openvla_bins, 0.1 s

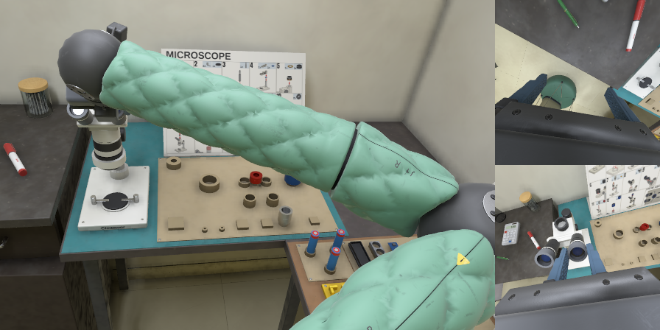R -241 -103 722, -20 13 97, 98 -1 21, 34. L -618 -56 697, -9 80 59, 90 -19 40, 110. Camera 680, 10 -80 -59

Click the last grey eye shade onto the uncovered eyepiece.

128 128 129 128 128 128 55 128 128 128 128 128 128 255
